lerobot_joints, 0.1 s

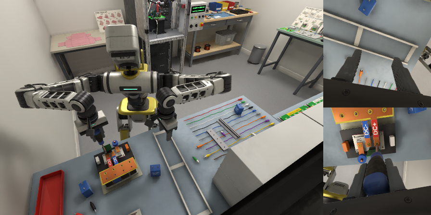R joints 111 36 -87 107 -69 100 -140, 382 -117 236, 0 0 -100, 55 -84 0, 29. L joints 123 48 -100 113 -64 96 2, 371 179 239, 0 0 -100, -89 -46 0, 55. Torso joints 392. Base. Camera 797 152 807, -72 2 -69, 2 100 0
{"right_j1.pos": 111.2, "right_j2.pos": 36.2, "right_j3.pos": -86.5, "right_j4.pos": 107.3, "right_j5.pos": -68.6, "right_j6.pos": 100.0, "right_j7.pos": -139.6, "right_grip.pos": 26, "left_j1.pos": 123.2, "left_j2.pos": 47.8, "left_j3.pos": -99.5, "left_j4.pos": 112.8, "left_j5.pos": -63.7, "left_j6.pos": 95.6, "left_j7.pos": 1.6, "left_grip.pos": 50, "t1.pos": 391.8, "forward.pos": 0.0, "left.pos": 0.0, "turn_left.pos": 0.0}

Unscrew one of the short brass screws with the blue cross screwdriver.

{"right_j1.pos": 113.1, "right_j2.pos": 36.1, "right_j3.pos": -88.2, "right_j4.pos": 106.9, "right_j5.pos": -67.3, "right_j6.pos": 99.2, "right_j7.pos": -122.8, "right_grip.pos": 0, "left_j1.pos": 123.2, "left_j2.pos": 47.8, "left_j3.pos": -99.5, "left_j4.pos": 112.8, "left_j5.pos": -63.7, "left_j6.pos": 95.6, "left_j7.pos": 1.6, "left_grip.pos": 50, "t1.pos": 392.1, "forward.pos": -0.1, "left.pos": -0.1, "turn_left.pos": 0.0}
